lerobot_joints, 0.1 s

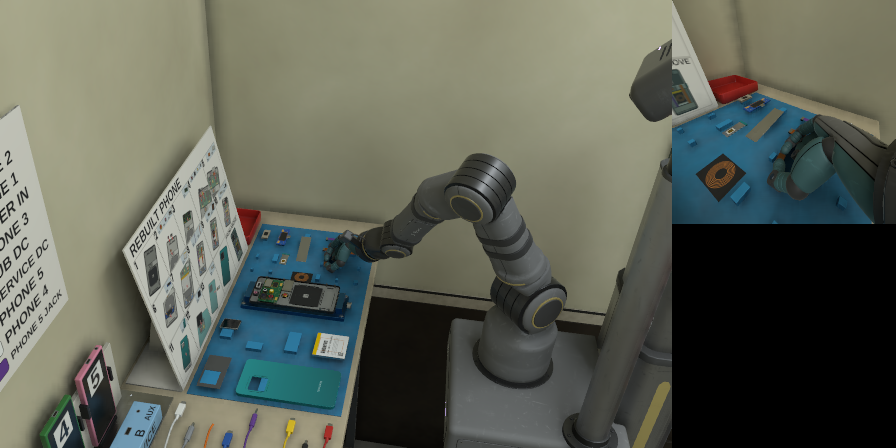R joints -35 24 -65 138 155 23 -78, 452 -190 0, 63 19 -75, 24 -97 -5, 3, tips 15 27 90, 15 50 91, 5 36 62. Torso joints 420. Base. Camera 265 979 928, 12 -81 -57, -99 -16 3
{"j1.pos": -34.8, "j2.pos": 24.5, "j3.pos": -64.6, "j4.pos": 138.4, "j5.pos": 155.2, "j6.pos": 22.7, "j7.pos": -78.1, "grip.pos": 4, "thumb_x.pos": 14.6, "thumb_y.pos": 27.2, "thumb_z.pos": 90.3, "index_x.pos": 15.3, "index_y.pos": 49.8, "index_z.pos": 91.5, "middle_x.pos": 5.5, "middle_y.pos": 36.4, "middle_z.pos": 62.0, "t1.pos": 419.7, "forward.pos": 0.0, "left.pos": 0.0, "turn_left.pos": 0.0}

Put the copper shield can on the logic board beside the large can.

{"j1.pos": -34.9, "j2.pos": 24.3, "j3.pos": -64.8, "j4.pos": 138.4, "j5.pos": 154.9, "j6.pos": 22.5, "j7.pos": -78.0, "grip.pos": 0, "thumb_x.pos": 15.3, "thumb_y.pos": 29.8, "thumb_z.pos": 89.3, "index_x.pos": 15.9, "index_y.pos": 47.2, "index_z.pos": 90.3, "middle_x.pos": 5.5, "middle_y.pos": 36.4, "middle_z.pos": 59.5, "t1.pos": 419.6, "forward.pos": 0.0, "left.pos": 0.0, "turn_left.pos": 0.0}
